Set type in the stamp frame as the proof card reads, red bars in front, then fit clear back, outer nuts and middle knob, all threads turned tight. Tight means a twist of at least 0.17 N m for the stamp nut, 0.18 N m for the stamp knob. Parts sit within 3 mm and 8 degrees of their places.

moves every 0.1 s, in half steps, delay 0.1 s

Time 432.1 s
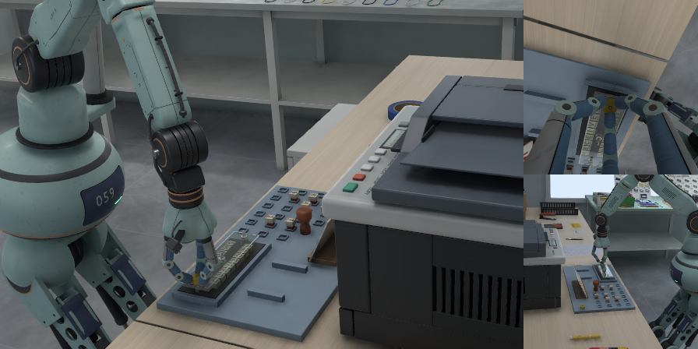C525 R454688557499600501425498567016t500484646i512508644m485508646e426555599

R499498502500498500500t500510495i488495493m513491492
R499498502500496500500t500503499i496498498m505497498
R500496500500492500500t500499500i501500500m499500500
R502496501500482500500t500497500i502501500m498501500
R502496501500466500500t500497500i503502500m497502500
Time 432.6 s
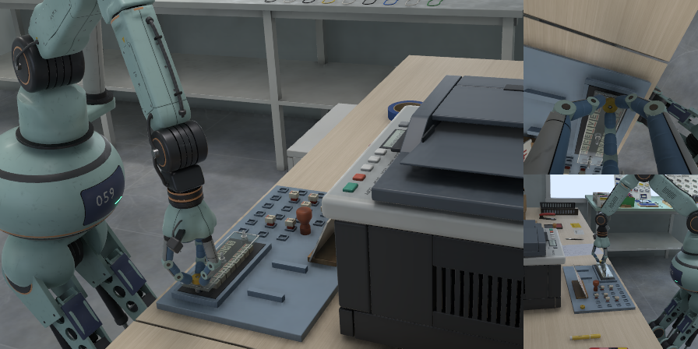C525 R454687557499600501422499563020t500482646i514508645m483509646e426554599

R499498502500436500500
R499500502502408501500t500498500
R500500500503394499500t500498500i503501501m499501500
R500500500503394499500t500498500i503501501
R500500500501392498500t500498500i503501501m499501500
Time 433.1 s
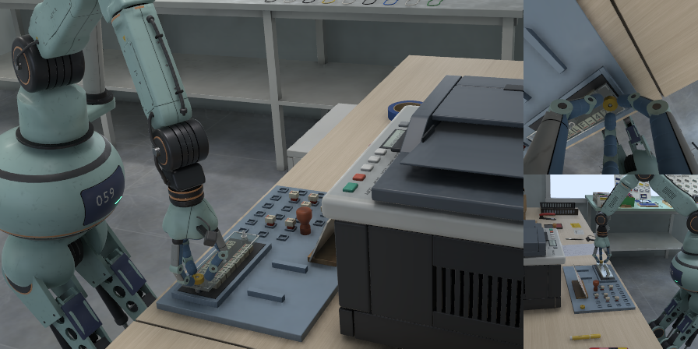C525 R454687557498600501400498494027t500479646i517510645m480511646e426554600

R500500500501392498500i502501501
R500500500502392501500
R500500500502390501500
R500500500503392499500i501501500
R500500500503392499500
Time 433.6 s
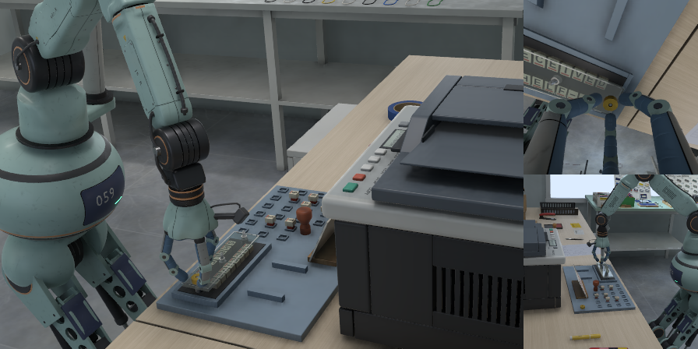C525 R454687557498600500454499411030t500477646i519511646m480511646e426554600

R500500500503392499500
R500500500503392499500
R500500500503392499500
R500500500502390501500
R500500500502392501500
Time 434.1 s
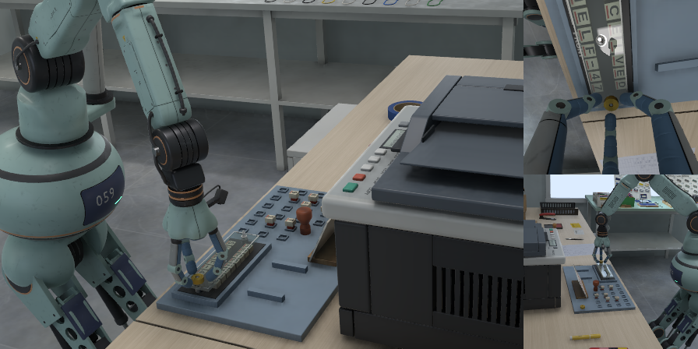C525 R454687557498600500551501414031t500477646i520512646m480511646e426554600

R500500500503392499500
R500500500503394499500
R500500500503392499500
R500500500503390499500
R500500500502390501500
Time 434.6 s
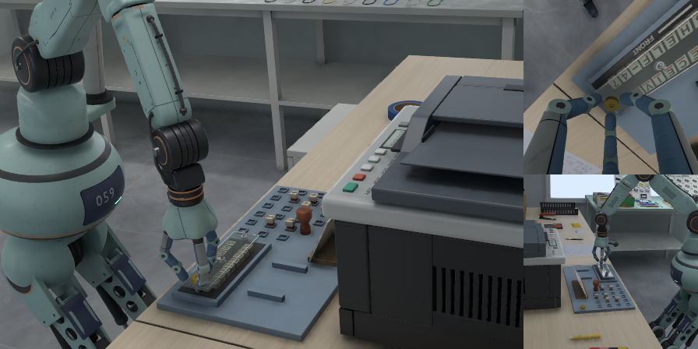C525 R454687557498600501600502499031t500477646i520512646m480511646e426554600

R500500500502394501500
R500500500503392499500
R500502500503392499500
R500502500501400498500
R500502500500436500500
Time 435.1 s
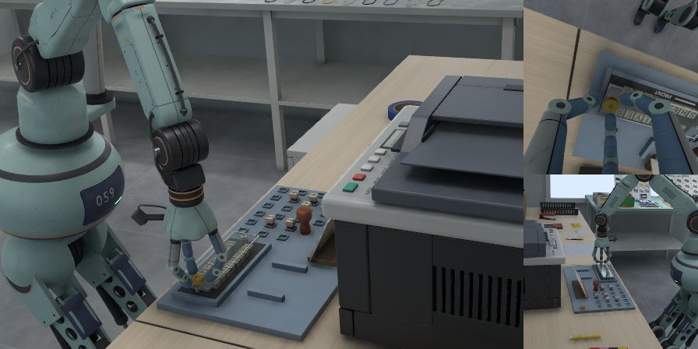C525 R454687557498600501554500584031t500477646i520512646m480511646e426554599

hold
hold
hold
R500500500500502500500t500504500i496498500m504498500
R500500500500504500500
R500500500500512500500t500504500i496498500m504498500
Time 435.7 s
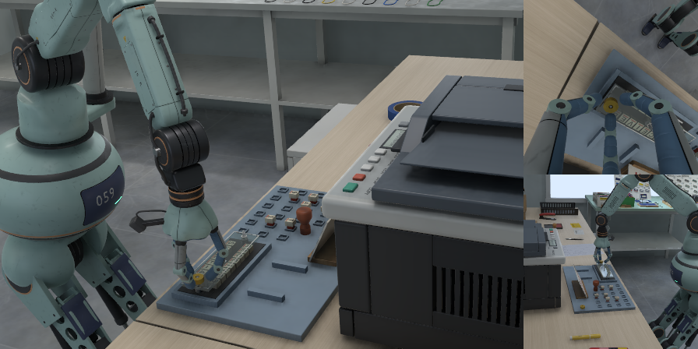C525 R454687557498600500538501593029t500478646i520512646m480511646e426554600

R500500500500524500500t500504500i496497500m504498500
R500500500500548500500t500504500i496497500m501500500
R500500500498582499500t500506497i492495496m509495495
R500500500498604499500t500513493i483491489m518489489
R500500500498610499500t500518489i476488483m524485483
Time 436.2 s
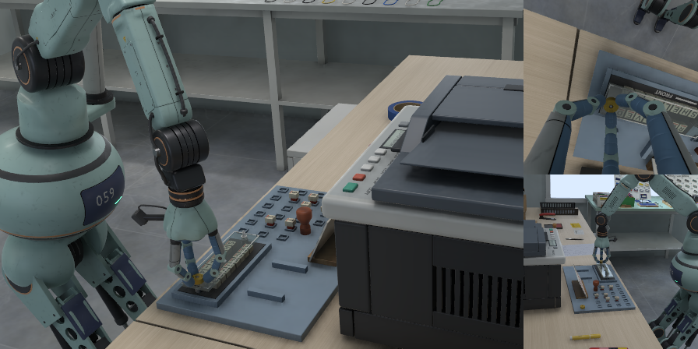C525 R454687557498600500570501571019t500483646i515507646m485510646e426554599

R500500500498614499500t500518489i475489483m525484482
R500498500498612499500t500519489i473489482m526482481
R501498498500610500500t500520488i471489480m527481479
R499498497500612500500t500521487i470488478m528480477
R498498499500612500500
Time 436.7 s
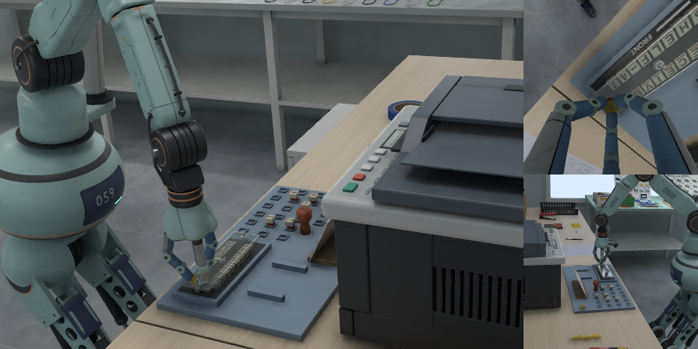C525 R454688557499600501597501474015t500486644i514505645m486510645e426554599

R498498499500612500500i470489479
R498498499500612500500
R498500499499614502500i469490478m528479477
R499504502500480500500i472488478m527483478
hold
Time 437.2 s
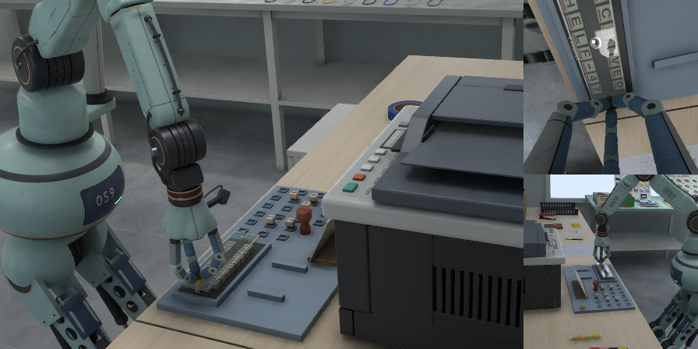C525 R454687557500600501525501403009t500490642i513504644m488508644e426554599

hold
hold
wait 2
Ri472488479m527484479
R497502501t500511494i480492486m520488486
Rt500497500i495501497m504497497
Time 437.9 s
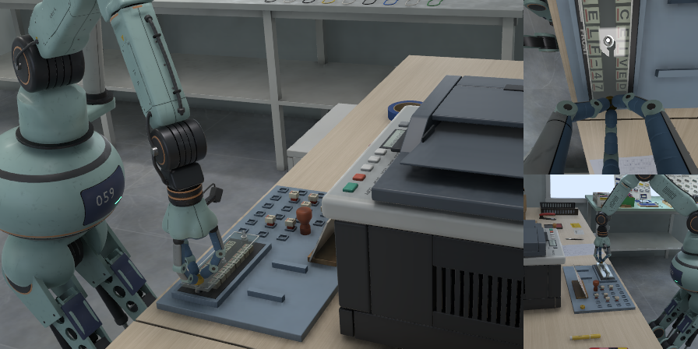C525 R455687557500600501552501415009t500489642i513504644m488508644e426554600

R499500502t500487504i507508502m492504502
R499498502t500485505i509509503m490505503
R500496500500492500500t500486505i511510504m488506504
R498492499500456500500t500496501i505504502m494503502
R498488499500414500500i501501500m499501500
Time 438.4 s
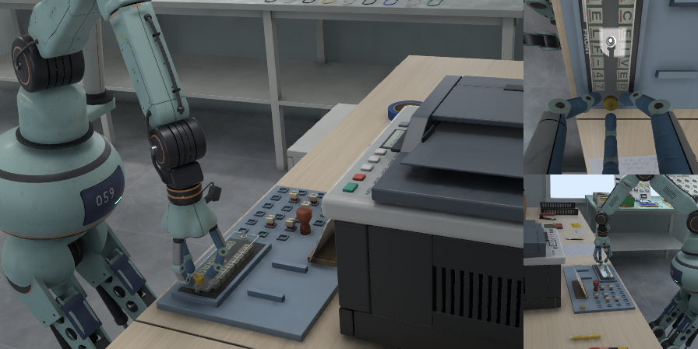C525 R454686557500600501558501419035t500474648i521513647m478512647e426553600

R498492499499396497500t500502499
R500498500499392497500
R500500500498392499500
R500500500497392501500i500499500m500499500
R498500499497392501500
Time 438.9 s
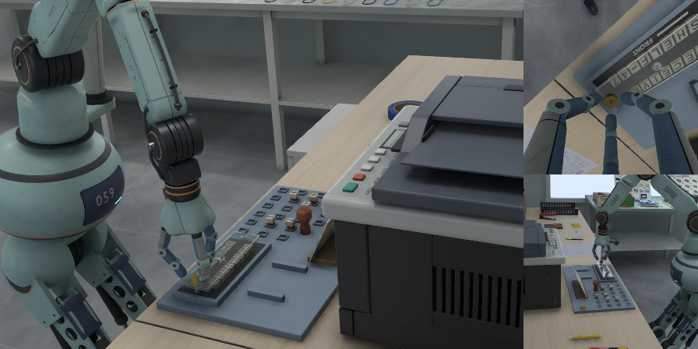C525 R454684557501600500600499502034t500475647i521513647m479513647e425552601

R498500499500392500500
R500500500500392500500
R500500500500392500500
R499500502497392501500
R499500502497392501500
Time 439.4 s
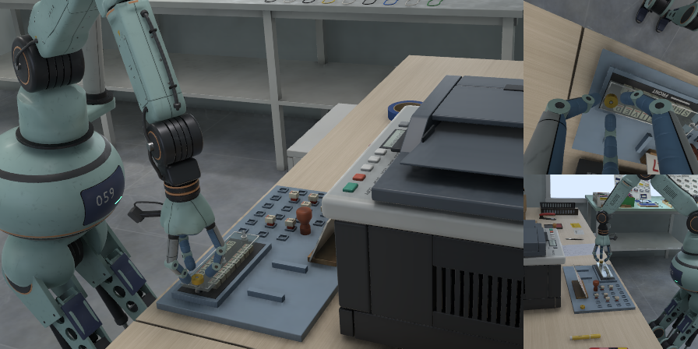C525 R454684557501600500551500586033t500476647i522512647m478512647e425552600

R500500500499392502500
R500500500500400500500
R500500500500438500500
R500500500500478500500
hold
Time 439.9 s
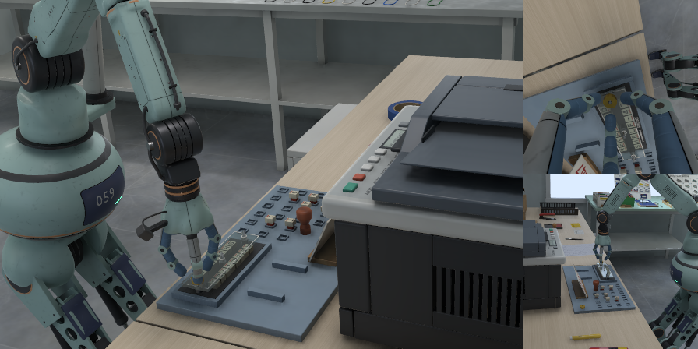C525 R454684557501600499474501597033t500476647i522512647m478512647e425552601

R500500500500500500500
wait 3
R500506500t500503499i496498499m504498499
R500510500t500506498i492496497m508496497
R500512500t500502499i497499499m503499499
R500512500500508500500t500498501i502501501m498501501
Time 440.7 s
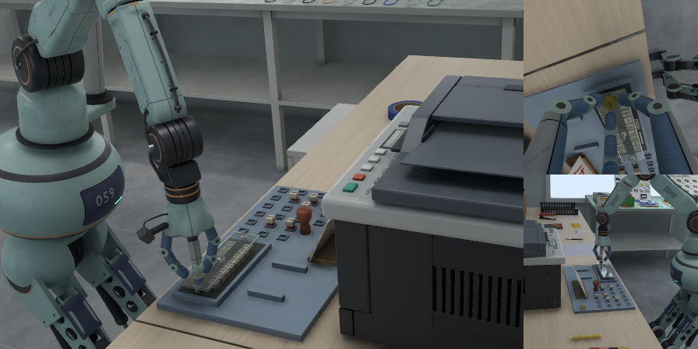C525 R454686557501600500474501597024t500479645i517510645m483510645e425553600

R500508500500548500500i504502502m496502502
R501502498502590501500
R501500498502610501500
R501500498501614503500
R502500501501614503500
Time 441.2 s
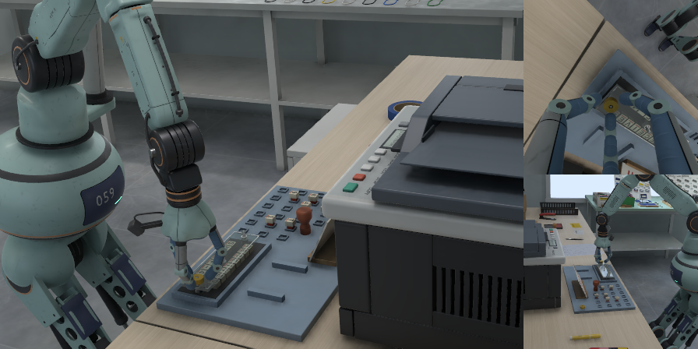C525 R454687557500600500540500591030t500477647i520511647m480511647e426554599

R502500501499614502500
R500500500499614502500
R500500500500614500500
R500502500500614500500
R500504500499606502500
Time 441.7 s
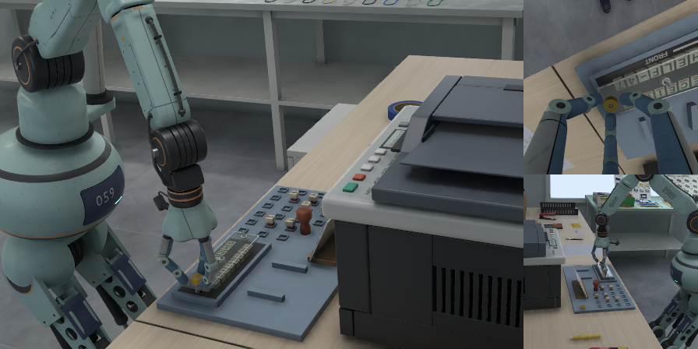C525 R454687557499600501600500508030t500477647i520511647m480511647e426554599

R500504500499566502500
R500502500500524500500
hold
hold
R500500500500500500500t500505500i495498500m505498500
R500500500500504500500
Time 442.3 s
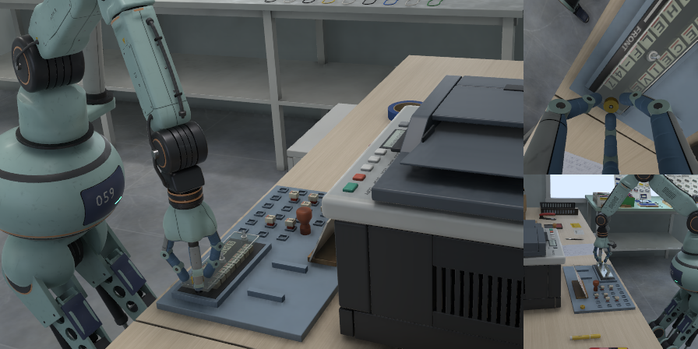C525 R454688557499600501595501468030t500477647i520511647m480511647e426555599

R500500500500512500500t500505500i495497500m505497500
R500500500500522500500t500501500i499499500m501499500
R500500500498544499500t500506497i491495495m509495495
R500500500498574499500t500513493i482490489m518490489
R500500500500590500500t500519489i476486483m524486483
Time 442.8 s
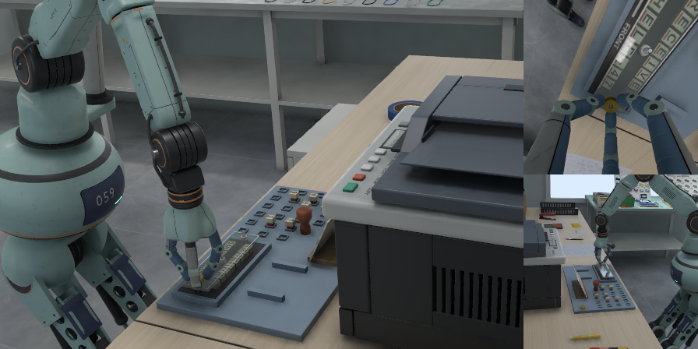C525 R454688557500600500586501450019t500482646i515509646m485509647e426555599

R498498499500596500500t500520488i474485481m525484481
R497498501499596497500t500522487i472484479m526482479
R499498502499596497500t500523486i470484477m526481478
R500498500498588499500t500524485m527480477
R500498500500570500500i469483476
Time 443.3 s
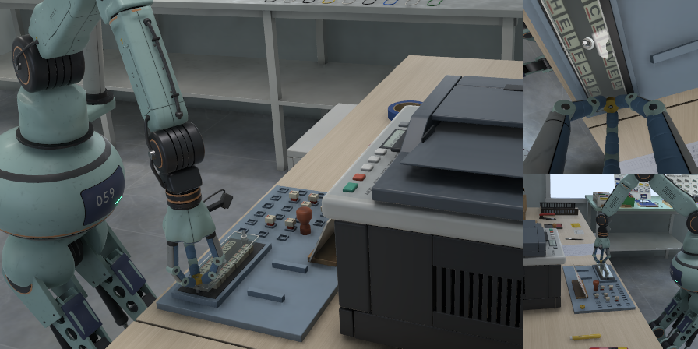C525 R454688557501600500516500401015t500484645i514507645m488510645e426554599

R500496500501558498500m526479477
R500498500501554498500i469484476
R500498500500552500500m525478478
R500498500500552500500
R501498498500546500500i467487476m523478479
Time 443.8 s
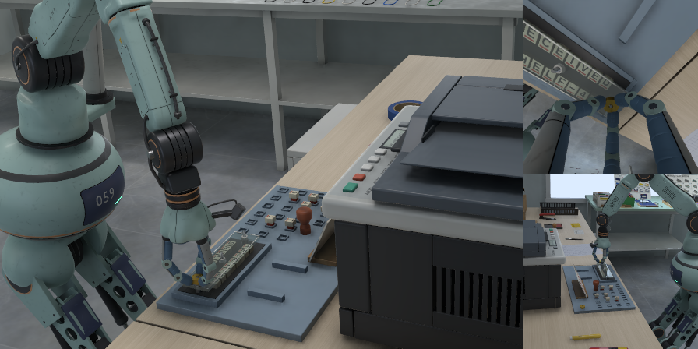C525 R454688557502600500460501408016t500484645i516505645m490510644e426554599

R501498498500532500500
R503498499500520500500t500523486i465490476m522480480
R501498498500518500500
R502498497498518499500i464490476m521480481
R500500500500498500500
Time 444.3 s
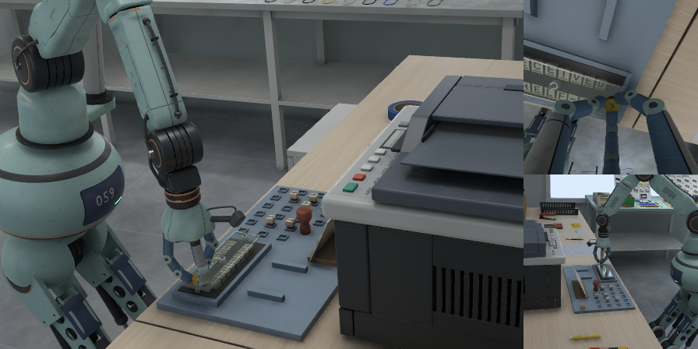C525 R454688557501600500435501424015t500484645i518504645m490508644e426554599

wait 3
Rt501523486i464490476
Rt501519490i470490481m519486486
Rt500507497i488497495m507494496
R500498500t500499500i501500500m499500500
Rt500498500i501501500m498501500
hold
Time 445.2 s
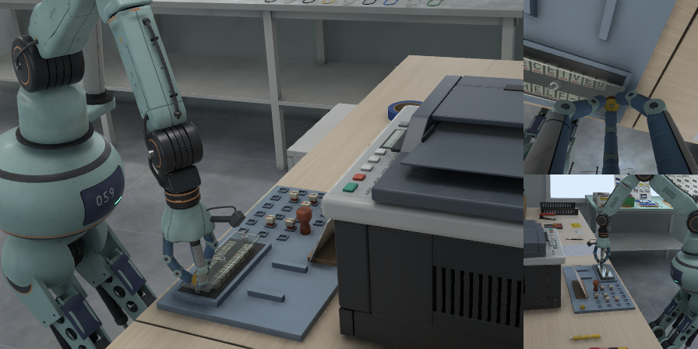C525 R454688557501600500436501423018t500483645i518505646m488507645e426554599

hold
R500498500
hold
R500498500
R500496500t500501499
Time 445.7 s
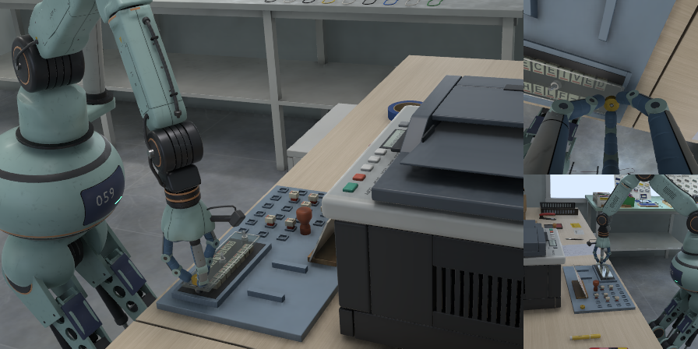C525 R454688557501600500436501423021t500481645i519506646m486508645e426554599

R500494500
R500490500i499500499
R500486500
R500490500t500500501i500501500m498501500
Rt500498502i501503501m497502501
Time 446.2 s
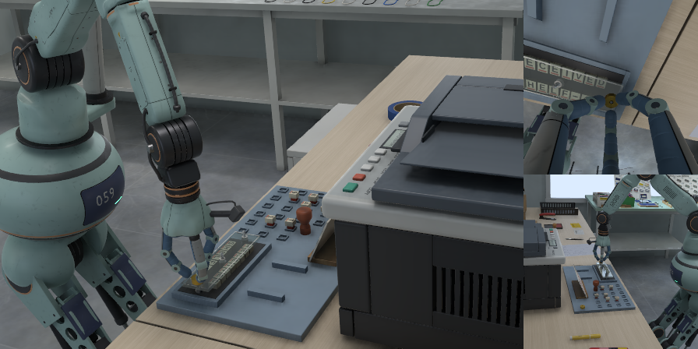C525 R454685557502600500436501423019t500482644i518506645m486508645e425552600

Rt500497501m496502501
Rt500497501i500503501
R500498500t500496500i502503500m496502501
R503490504500496500500t500497501m496502501
R510478510500490500500i502502500
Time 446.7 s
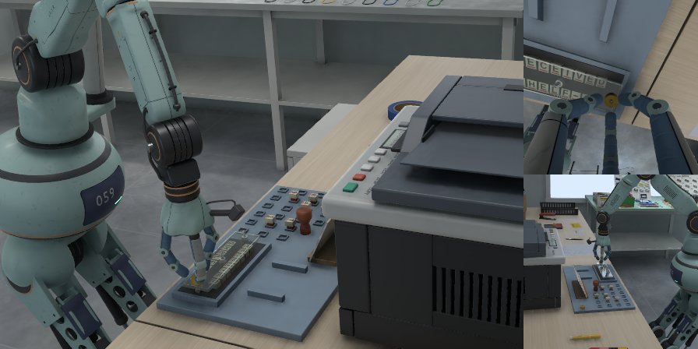C525 R454685557501600500436501423028t500478646i519511646m482511646e425552600

R529478526500470500500t500499500
R550484542500448500500
R569486557502426501500
R580486566502408501500
R579490567502400501500
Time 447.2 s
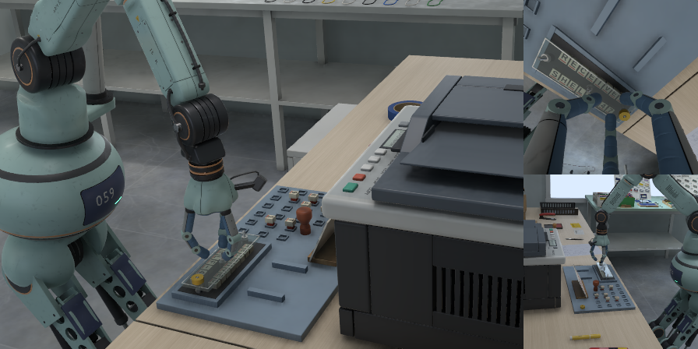C525 R466680568501600501478501403032t500476646i521512646m479512646e428549607

R577490564502396501500
R572490559502396501500
R571490558503396499500
R567492556503396499500
R567492556503396499500
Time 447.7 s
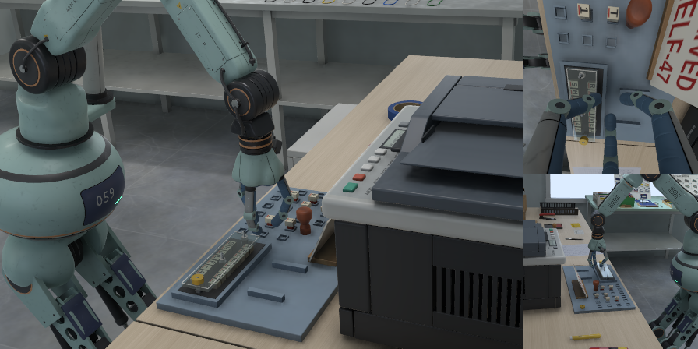C525 R486677585498600501569502428032t500476646i521512646m479512646e437550617

R567490556503396499500
R565490555503396499500
R564492554503396499500
R564492554503396499500
R565492555503396499500
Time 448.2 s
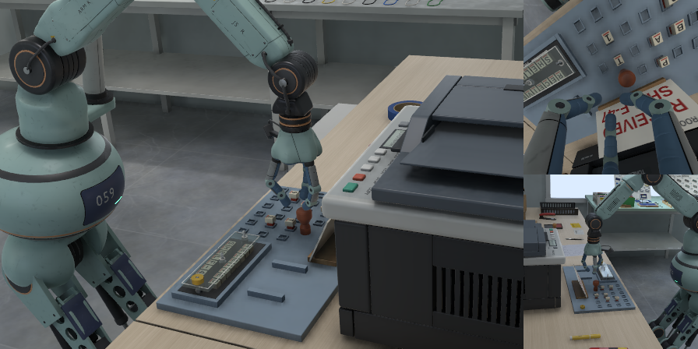C525 R504674600497600501598502518032t500476646i521512646m479512646e445554625

R565492555504396497500
R569490557504394497500
R568490559502396497500
R571490561502396497500
R575492563502396497500
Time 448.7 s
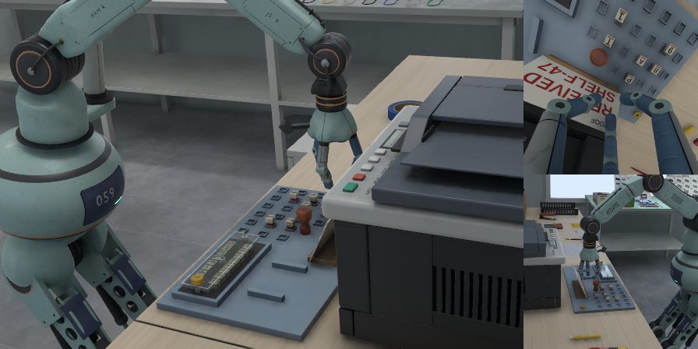C525 R523672616498600501538500592032t500476646i521512646m479512646e453560633

R577500566504400497500
R577514566504404497500
R564546554502422497500
R544576536502444497500
R524580518502470497500
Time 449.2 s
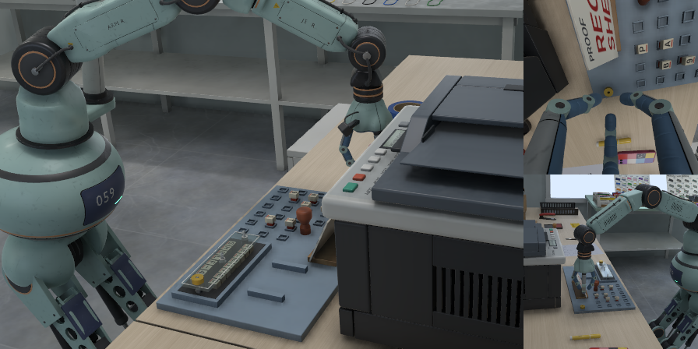C525 R541678633499600502457498590032t500476646i521512646m479512646e463575641

R510566506499490497500
R502544501
R500526500
R500512500
hold
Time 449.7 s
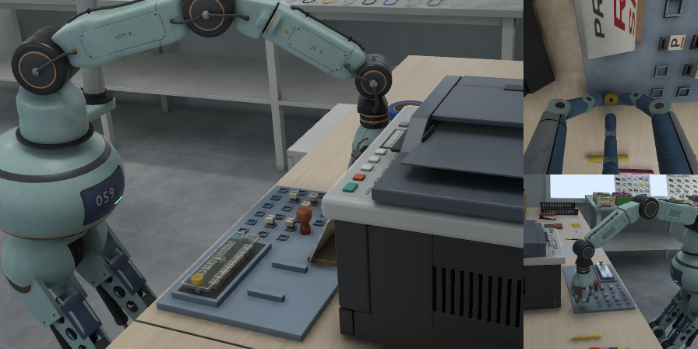C525 R544691634499600501449498586032t500476646i521512646m479512646e467587642

hold
hold
hold
R499510502
R499520502500498500500
R499524502
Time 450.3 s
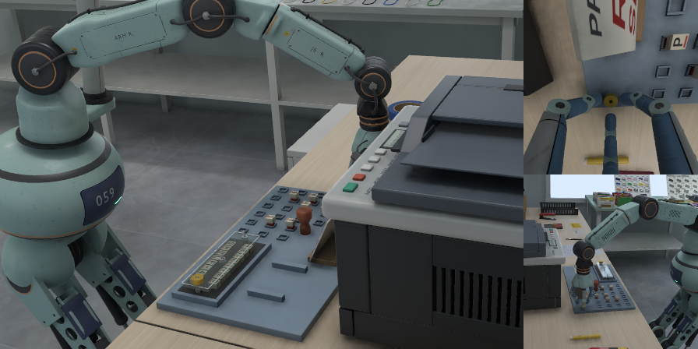C525 R543692634500600501449499586032t500476646i521512646m479512646e468588642

R500518500
R500510500
hold
hold
Rt500504500i496498500m504498500
hold
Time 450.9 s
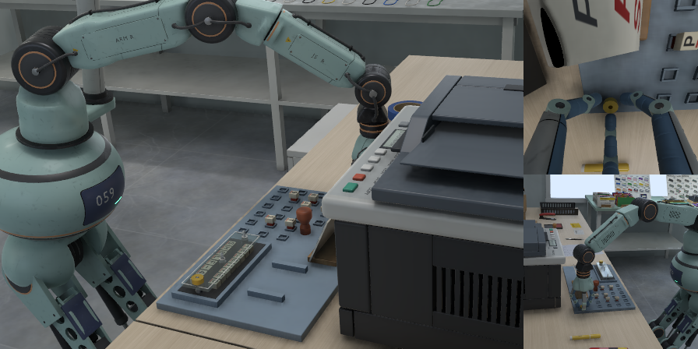C525 R543696635500600501448499586031t500477646i521512646m479512646e468591642

Rt500504500i496498500m504498500
Rt500504500i496498500m500500499
Rt500504500i496498500m500500499
Rt500504500i496498500
Rt500501500i499499500m501500500
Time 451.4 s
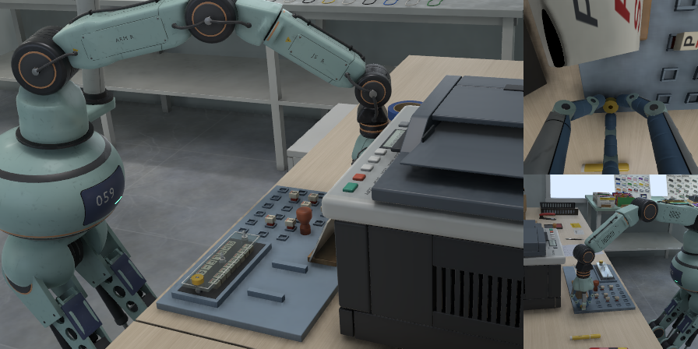C525 R543695634500600501448499586022t500483647i515509647m481511646e468590642

Rt500503498i495496497m505497498
Rt500506497i491494495m509495497
Rt500507497m509495496
Rt500507497i492494496m507496497
Rt500506497i494495496m505497498
Rt500505498i495495497m503498499
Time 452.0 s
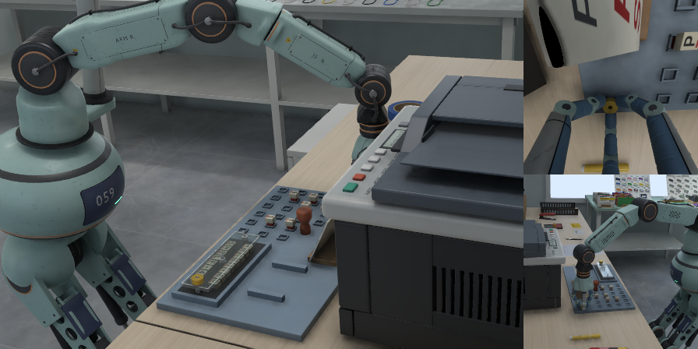C525 R543696635500600501448499586018t500483646i513509646m485509645e468591642

hold
hold
R500484500
R497466501
R486448497
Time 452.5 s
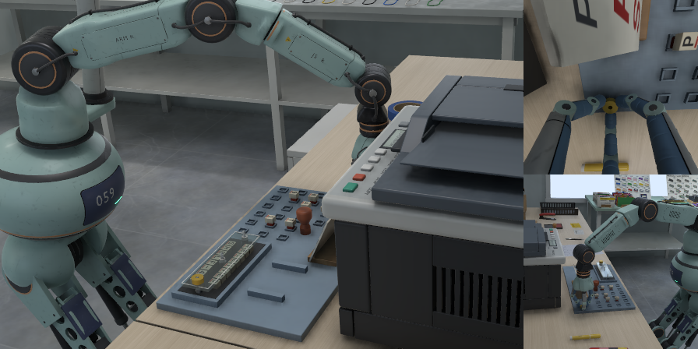C525 R543694635500600501448499586018t500483646i514509646m484509646e468590642

R470438492
R439446486500498500500
R412466480499496502500t500506497i494494497m505496497
R398484477501494503500m506496497
R393496474501494503500t500507497i493493496m507496497
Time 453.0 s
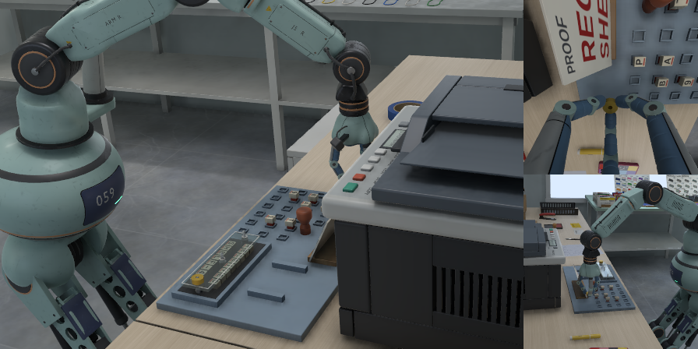C525 R531682632500600501447499585018t500483646i514508646m484509645e460569640

R394502472499494502500m506496497
R397502467499492502500
R401502456501492503500
R406502443501494503500
R416504432502494501500t500505498i496495497m502498499
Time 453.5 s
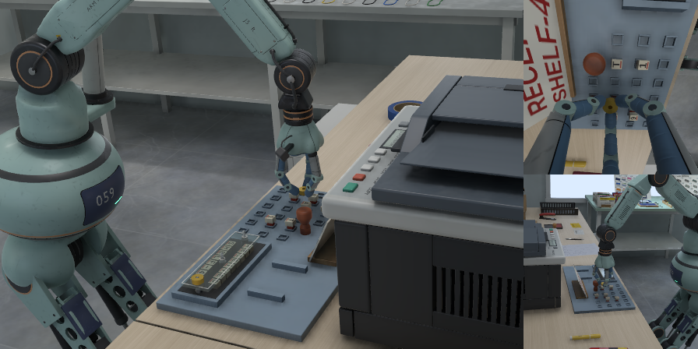C525 R503681623500600501442499581018t500483646i514508646m485509645e448552635

R419504427500492500500
R424502427499494502500
R426502428499496502500t500506497i494495497m504497498
R439504438499496502500t500505498i495495498m503497499
R453506453499496502500t500506497i495495497m504496498
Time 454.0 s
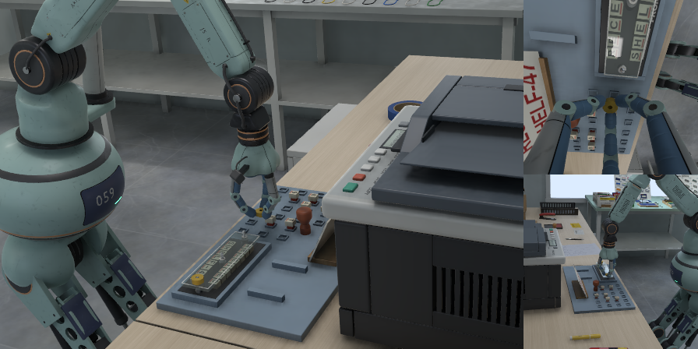C525 R481682603500600501437499578018t500483646i514508646m485509645e438547624

R474510474t500505498m503497499
R490510490i495495497
R497506498
Rt500506498
R500500500
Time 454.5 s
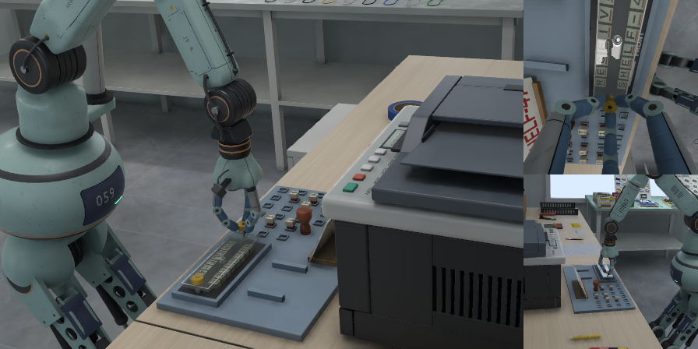C525 R474684596499600501436498577018t500483646i514508646m484509646e436547620

hold
hold
R500502500501500498500
R498504499503500495500
R497506498503500495500
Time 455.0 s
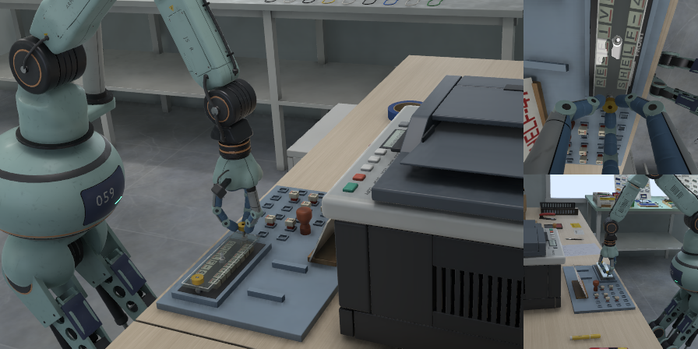C525 R474684596499600501436499577018t500483647i514508646m484509646e436547620

R498508499502500497500
R500510500
R500512500
R500510500t500506497i496496498m503497498
hold
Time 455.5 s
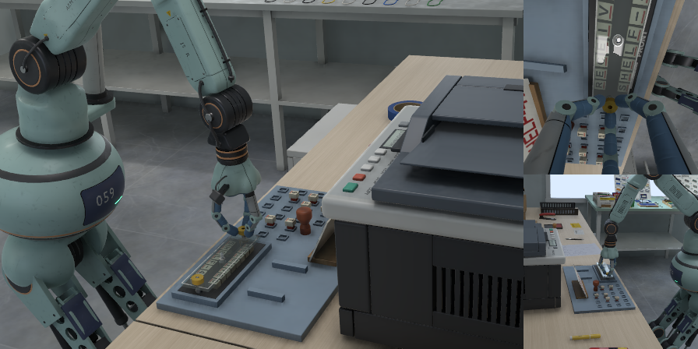C525 R474687596502600503436499577018t500483647i514508646m484508646e437549619

hold
R499502502500502500500t500507497i495495497
R499502502500518500500t500510496i491491495m509493495
R500500500499540502500t500515492i485488490m515490491
R500500500501570503500t500518491i482487488m518488489
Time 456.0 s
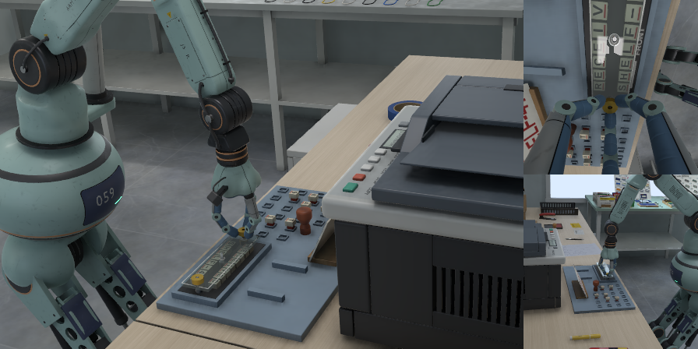C525 R474687596502600502444499583017t500483646i514507646m485508645e437549619

R500500500500598504500i483488489m516489490
R500500500500612504500
R500500500500616504500t501519490i481487487m517487488
R501500498498616503500t501518490
R501500498498614503500
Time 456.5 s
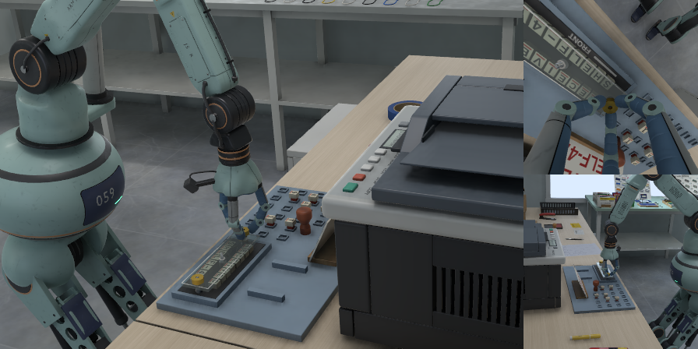C525 R474687596500600501535499594016t500484646i513508646m486509645e438549619

R501500498499614502500
R501500498499614502500
R498500499499616502500
R498500499497614501500
R498500499498616499500
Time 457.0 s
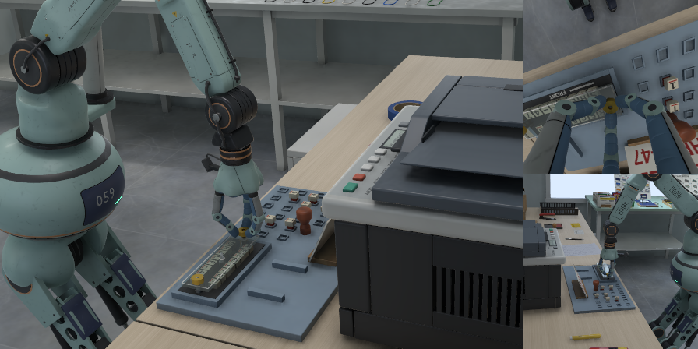C525 R474687596499600501599501514016t500484646i513508646m486509645e438549619

R498500499500616500500
R498500499500614500500i481485487m516485489
R498500499499614502500
R498500499499616502500
R500500500497616501500t501518491
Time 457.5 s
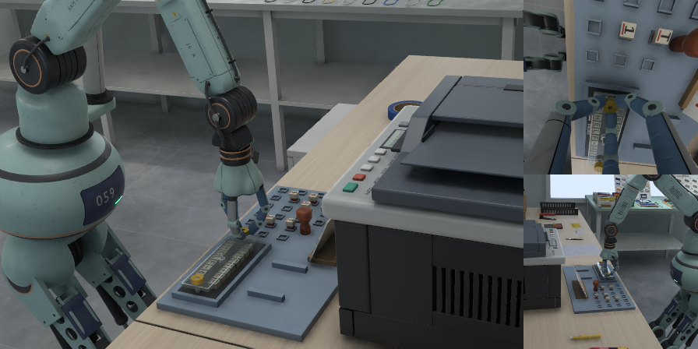C525 R474688596499600501558501419016t500484646i514507646m486508645e438549619

R499500502497616501500t501518491
R499500502500616500500
R499502502500614500500
R499502502497614501500t501518490i481487487m515486489
R499500502497616501500t501517491i482487488m514486490
